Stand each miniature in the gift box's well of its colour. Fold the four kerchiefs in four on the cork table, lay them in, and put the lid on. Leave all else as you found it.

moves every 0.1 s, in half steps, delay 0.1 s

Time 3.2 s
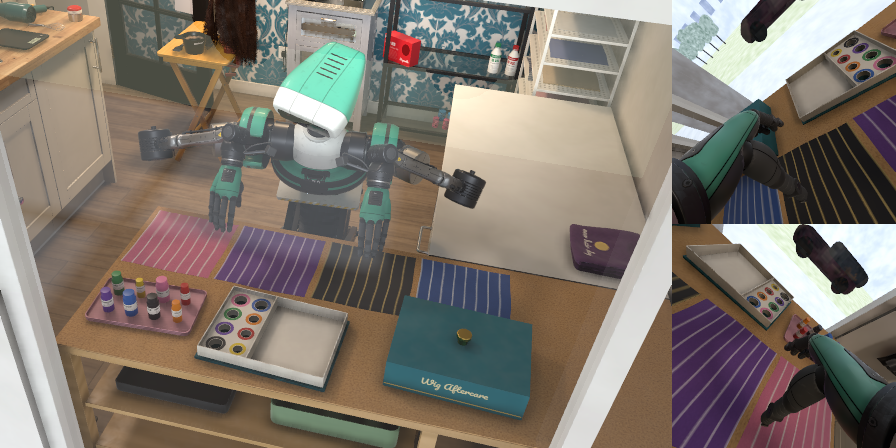C536 R447763618500600500484500401096t515488623i521606624m504606625r487607622l472604602e383748684 L535752585500600499516501599096t515512623i521394624m504394625r487393622l472396602e609745639

hold
R499500502 L498500501
R495500504500502500500 L494500500500502500500 B500500503
R491500507 L487500499 B500500506
R488498508500504500500 L482498497500504500500 B500500509
R482498511500504500500 L478498496500504500500 B500500511
R477498513500506500500 L472498495500506500500 B500500514
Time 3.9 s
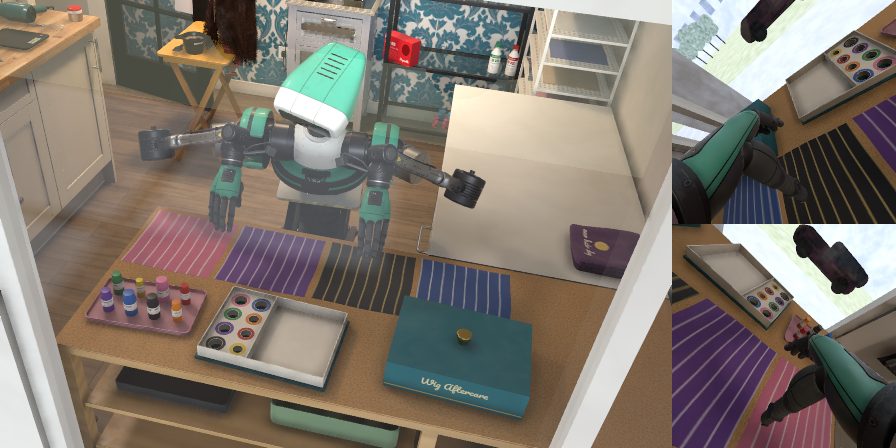C536 R447763618500600500484500401096t515488623i521606624m504606625r487607622l472604602e383748684 L535752585500600499516501599096t515512623i521394624m504394625r487393622l472396602e609745639

R475500515500506500500 L466500497500506500500 B500500516
R472500518500508500500 L463500496500508500500 B500500518
R470500519500508500500 L459500495500508500500 B500500520
R467498522500510500500 L457500493498508501500 B500500522
R465498522500510500500 L452498492498510501500 B500500524
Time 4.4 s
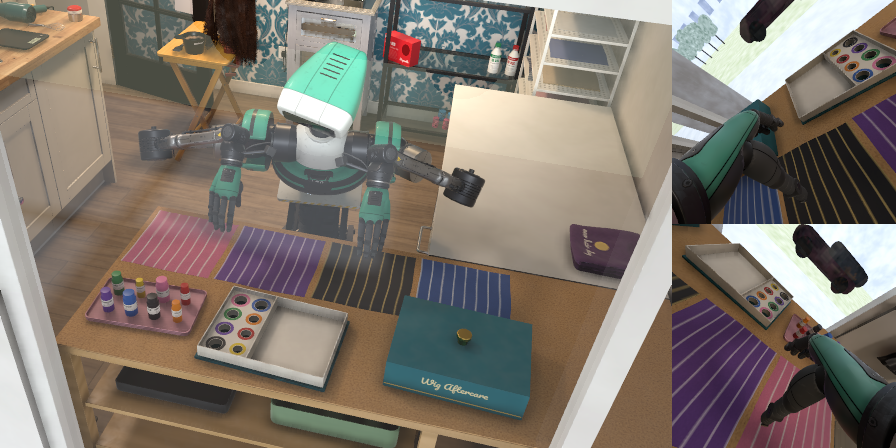C536 R447763619501600500484500401096t515488623i521606624m504606625r487607622l472604602e383749684 L535752585500600500516500599096t515512623i521394624m504394625r487393622l472396602e608745640

R463500523501510502500 L452498492500510500500 B500500525
R463500523501510502500 L450498493500510500500 B500500525
R463500523500510500500 L448500494500510500500e469492479 B500500525
R461498523500510500500 L448500492499510502500e470490481 B500500525
R461498523502510499500 L450498493499510502500 B500500525
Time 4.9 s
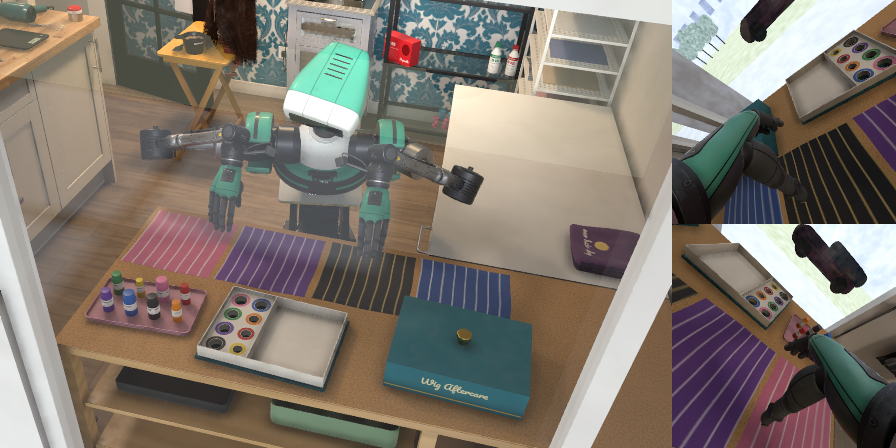C536 R447763618500600500483500401096t515488623i521606624m504606625r487607622l472604602e383749685 L535752585500600499516501599096t515512623i521394624m504394625r487393622l472396602e608744642

R465498522502508499500 L452498492500510500500 B500500524
R467500522500508500500 L455500494500508500500 B500500523
R468500519500508500500 L457500493500508500500 B500500522
R470500519500508500500 L461500494498508501500 B500500520
R474498518500508500500 L465500495498508501500 B500500518
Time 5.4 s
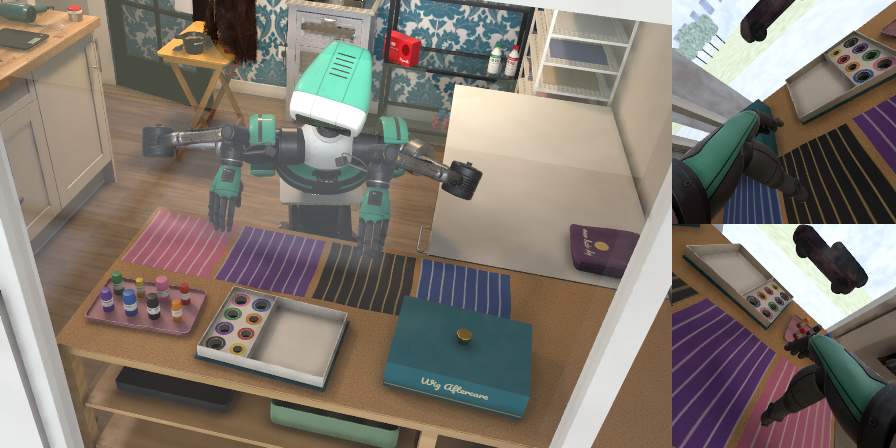C536 R447763618501600500484500401096t515488623i521606624m504606625r487607622l472604602e384748687 L535752585500600499516501599096t515512623i521394624m504394625r487393622l472396602e607742645

R477500515501506502500 L470498496500506500500 B500500515
R480500512501506502500 L474498497500504500500 B500500513
R484500509500504500500 L479500498500504500500 B500500510
R488498508 L485500498 B500500508
R493498504500502500500 L491500498500502500500 B500500505
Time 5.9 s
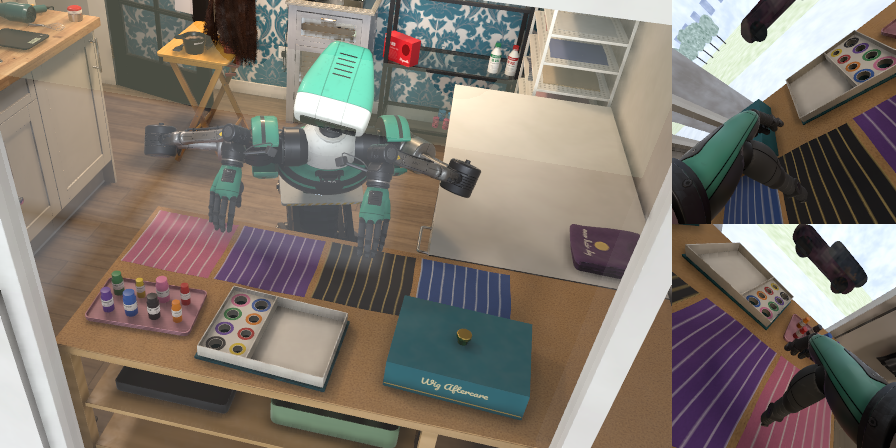C536 R447763618500600500484500401096t515488623i521606624m504606625r487607622l472604602e386748689 L535752585500600499516501599096t515512623i521394624m504394625r487393622l472396602e607742647

hold
hold
hold
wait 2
Rr500498500
Ri501500500m501500500r500475500l501490505
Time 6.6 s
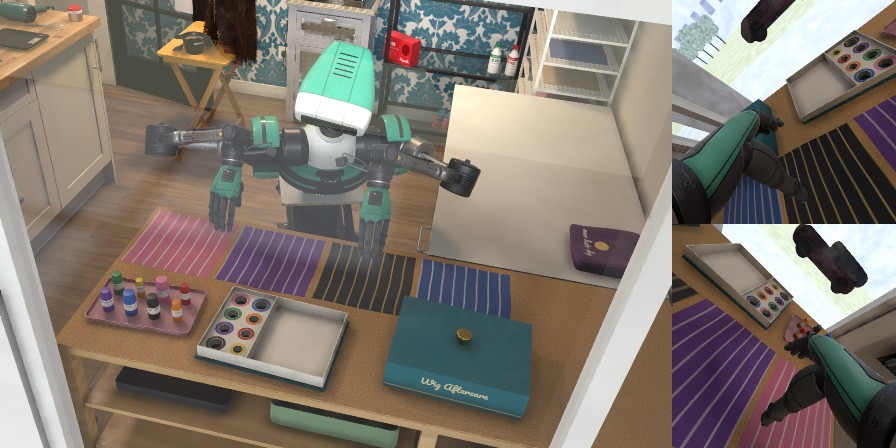C536 R447763618500600500484500401096t515488623i521606624m504606625r487607622l472604602e386748689 L535752585500600499516501599096t515512623i521394624m504394625r487393622l472396602e607742647

Ri502500500m502500500r501445484l504460505
Ri502500500r502442458l507438483
Rr502463446l506449456
Rr501488463l503477457
Rr501499486l500498475
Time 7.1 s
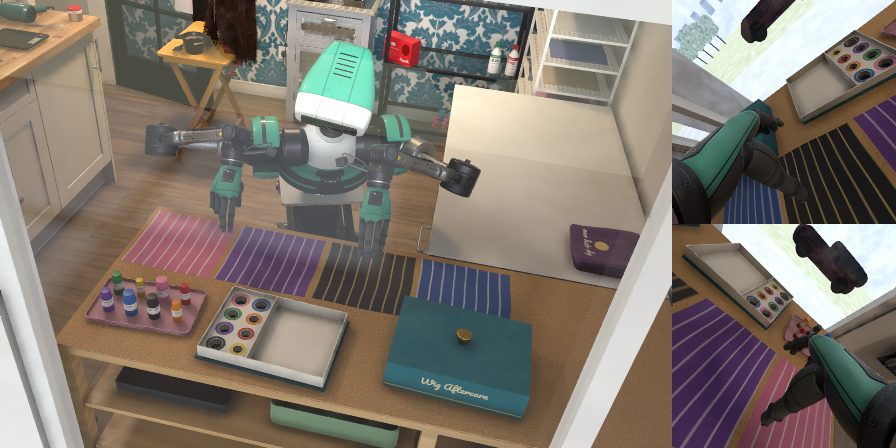C536 R447763618500600500484500401096t515488623i523605624m506606625r489541582l478541586e386748689 L535752585500600499516501599096t515512623i521394624m504394625r487393622l472396602e607742647

Rr500501497l500501494
R497500497t500503501i500494501m500497500r500500499l500501496
R486500485t500509501i500488501m500491500r500500499
R471498469t500512501i501486501m500488500
R456498452t500511500i501488500m500488500
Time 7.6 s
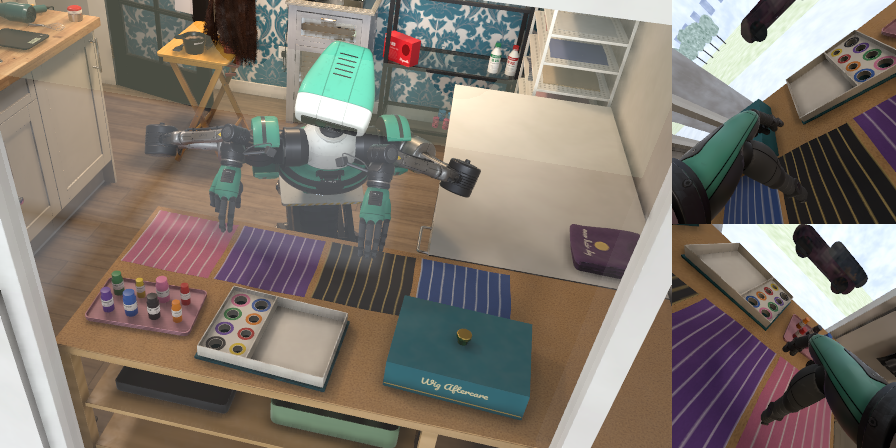C536 R446763617500600500484500401094t515491624i523599625m506603625r490540566l478539560e386748689 L535752585500600499516501599096t515512623i521394624m504394625r487393622l472396602e607742647

R446498440t500511500i500489500m500488500
R440498434t500513500i500489500m500488500
R440498434t500514500i500490500m501488500
R440498432i500495500m501494500
R440498432t500503500i500497500m500495500
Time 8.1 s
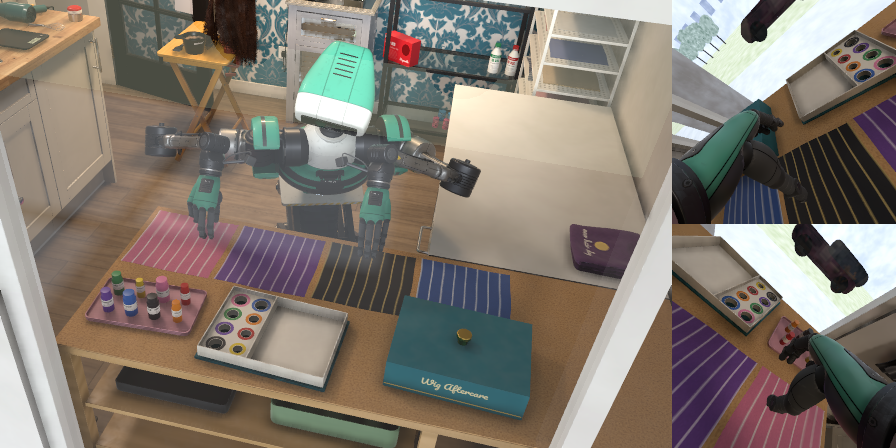C536 R433763603501600501484501401054t515512624i524580626m506583625r490540566l478539560e386748688 L535752585500600499516501599096t515512623i521394624m504394625r487393622l472396602e607742647

R440498432t500502500m500496500
R440498434t500505499i500495499m500496499r500500499l501500499
R440498434t500501500i500499500m500498500r500500499l501500500
R440498434t500505500i500498500m500497500
R440498432t500499500i500502500m500500501r500500501
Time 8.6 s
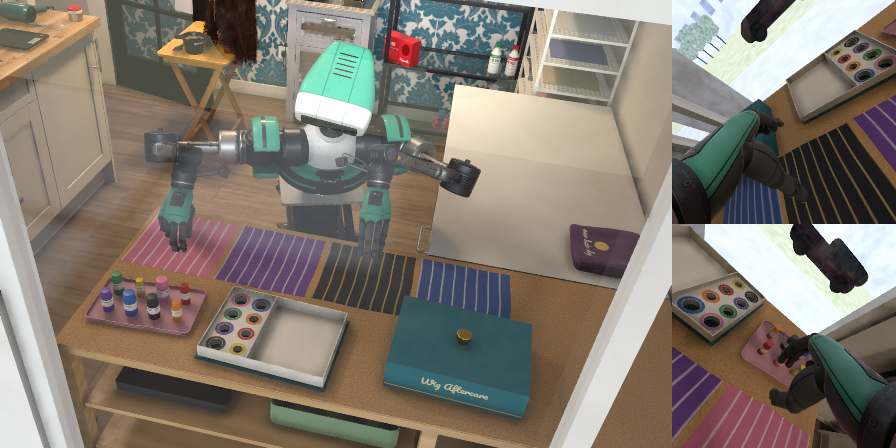C536 R418763586501600501484501401042t515518624i524574625m506576625r490540566l479539559e387749680 L535752585500600499516501599096t515512623i521394624m504394625r487393622l472396602e607742647

R440498432t500499500m500501500
R440502434
R442508433
R442516433
R445522436499500502500e517502458
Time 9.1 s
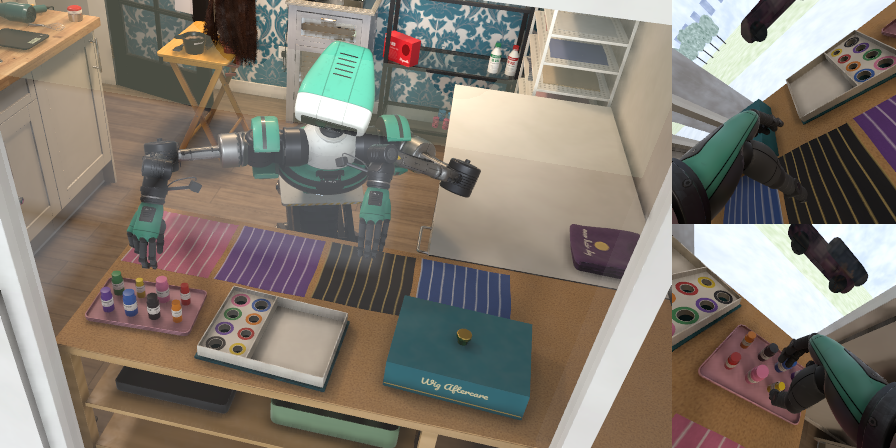C536 R403764569501600501484501401044t515518624i524576625m506576625r490540566l479539560e390751669 L535752585500600499516501599096t515512623i521394624m504394625r487393622l472396602e607742647

R451524443
R457520450
R467516462
R478510473
R490504486
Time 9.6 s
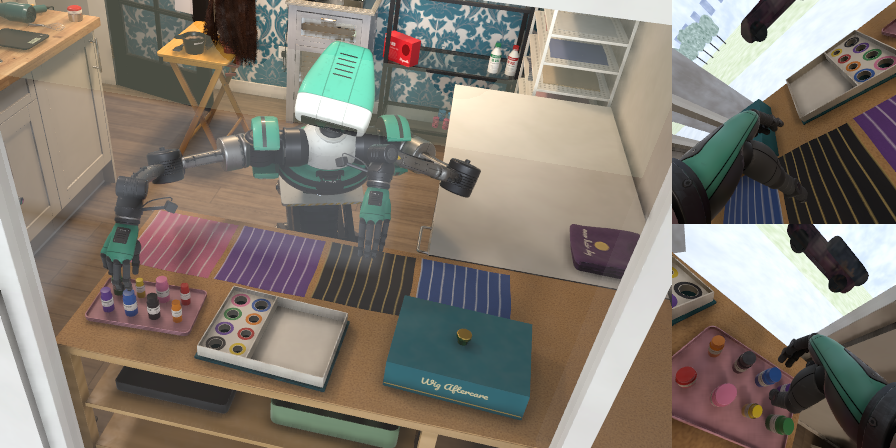C536 R391769555500600501484501401044t515518624i524576625m506577625r490540566l479539560e395751658 L535752585500600499516501599096t515512623i521394624m504394625r487393622l472396602e607742647

R497500497
hold
hold
hold
hold
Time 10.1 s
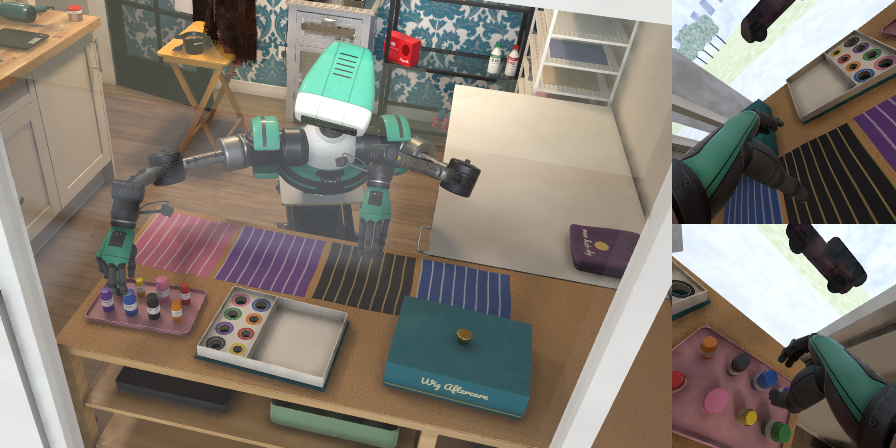C536 R390770554500600500484500401044t515518624i524576625m506577625r490540566l479539560e396752657 L535752585500600499516501599096t515512623i521394624m504394625r487393622l472396602e606742647

R500516500
R500534500
R500546500
R500542500
R500526500
hold
